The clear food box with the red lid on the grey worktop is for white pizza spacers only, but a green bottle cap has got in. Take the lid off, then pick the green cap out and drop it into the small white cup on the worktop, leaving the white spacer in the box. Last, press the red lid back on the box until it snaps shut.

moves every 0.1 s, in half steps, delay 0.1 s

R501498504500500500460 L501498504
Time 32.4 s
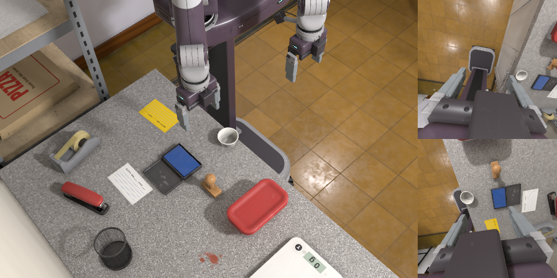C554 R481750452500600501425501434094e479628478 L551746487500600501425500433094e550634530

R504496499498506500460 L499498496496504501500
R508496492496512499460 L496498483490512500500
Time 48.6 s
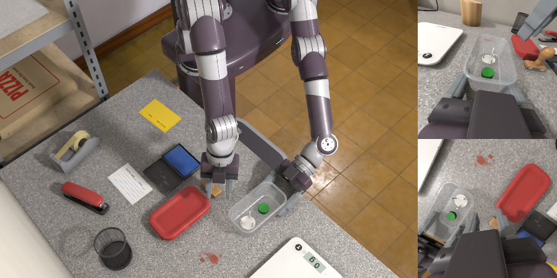C554 R493783411494597476400495504041e486676471 L524801411429534438434500575076e557748508

R553500497508466500500
R553500497508466498500
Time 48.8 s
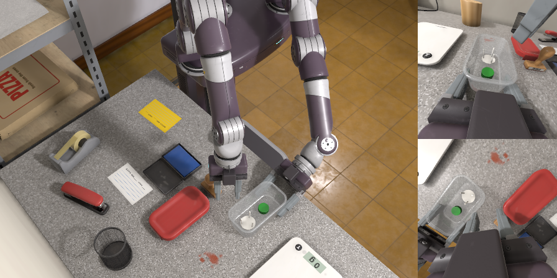C554 R499784410497598479401495490041e489677469 L524801411429534438434500575076e557748508

R553498497508466498500
R551500498508466500500
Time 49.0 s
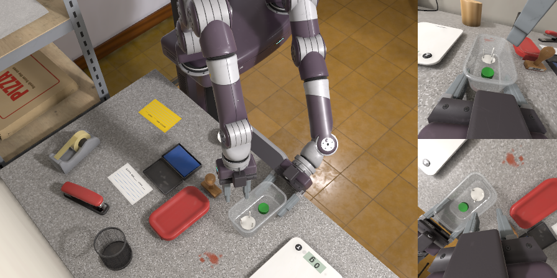C554 R505784410500598482403495477041e491678468 L524801411429534438434500575076e557748508

R551500498508466500500
R551500498508466498500
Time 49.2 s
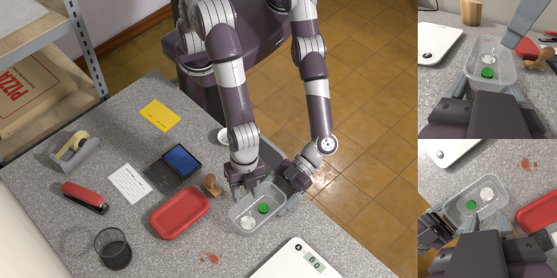C554 R511784409502599485407496464041e494680466 L524801411429534438434500575076e557748508

R549500498506468499500
R539498499504474499500
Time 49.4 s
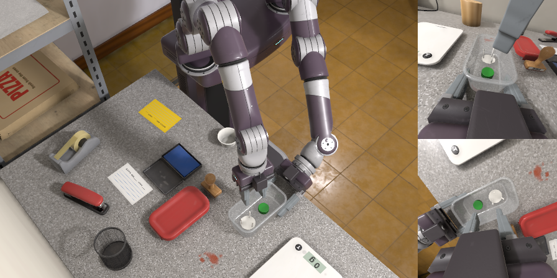C554 R517784409504599489412498452041e496682465 L524801411429534438434500575076e557748508

R529498501504482499500
R515498502502490500500
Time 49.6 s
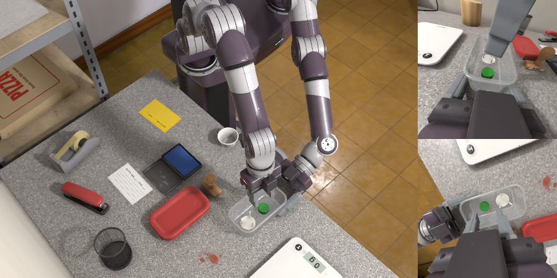C554 R521784409505600491418499443041e498683464 L524801411429534438434500575076e557748508

hold
hold
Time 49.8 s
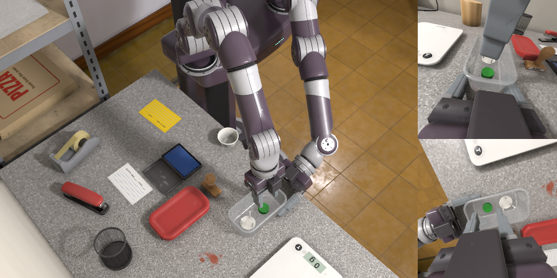C554 R523784409505600493421500439041e499684463 L524801411429534438434500575076e557748508

R499506504495494495500
R500516506492488492500
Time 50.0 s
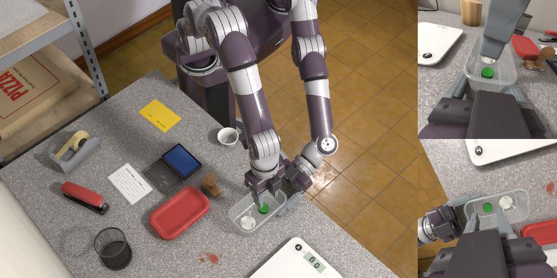C554 R523784409505600493421500439041e499684463 L524801411429534438434500575076e557748508

R500532506490488494500
R499548504493492496500
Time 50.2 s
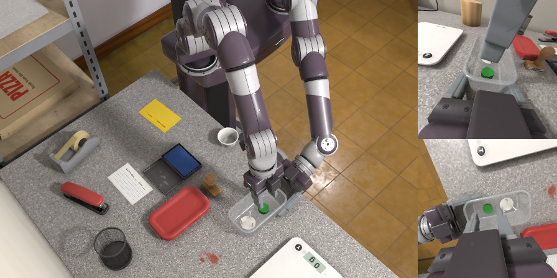C554 R523787409509599489424500435041e498685463 L524801411429534438434500575076e557748508

R499552504
R499550504498498499500
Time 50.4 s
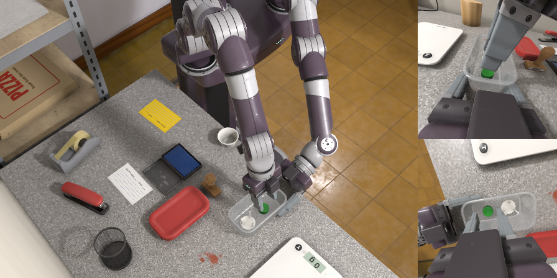C554 R523792409511599488426500433041e498686462 L524801411429534438434500575076e557748508

R499540504
R499526502
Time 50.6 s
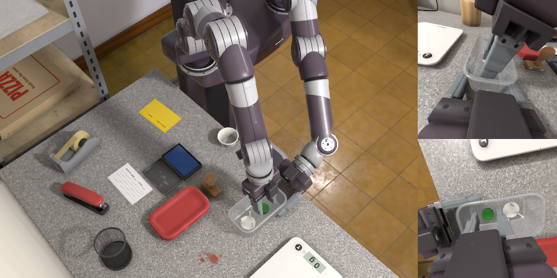C554 R523798409512599488426500432041e499690460 L524801411429534438434500575076e557748508

R500514502
hold
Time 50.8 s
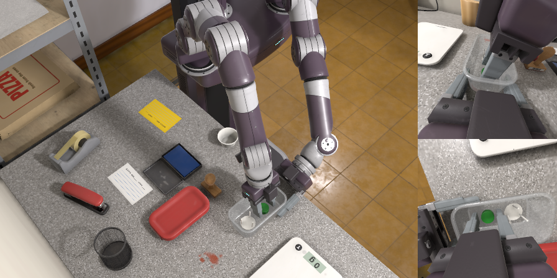C554 R523801409512598487427500432041e499692459 L524801411429534438434500575076e557748508

hold
R499496504500500500486
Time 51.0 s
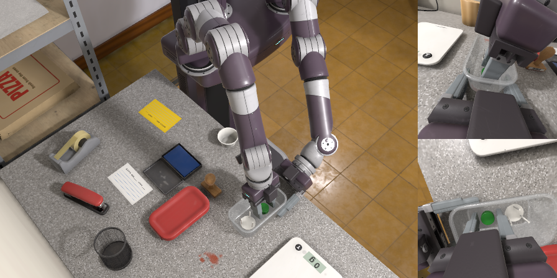C554 R523802409512598487427500432041e499692458 L524801411429534438434500575076e557748508

hold
hold
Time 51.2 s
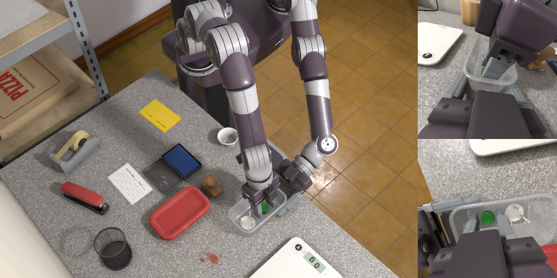C554 R523802409512598487427500432038e499692458 L524801411429534438434500575076e557748508

R500498502
R500494502
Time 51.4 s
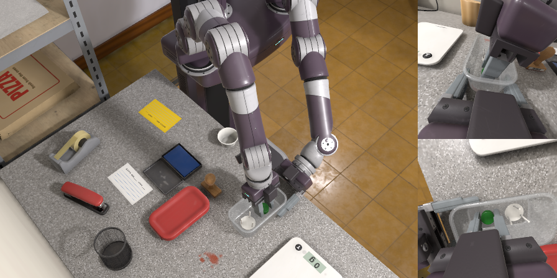C554 R523802409512598487427500432030e499692458 L524801411429534438434500575076e557748508

R500470502500500500496
R500442502
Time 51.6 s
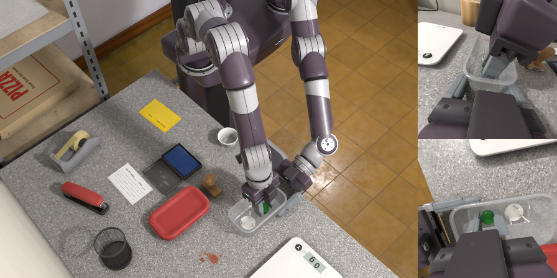C554 R523801409512599487427500432030e499692458 L524801411429534438434500575076e557748508

R499426504
R498420509500502500500
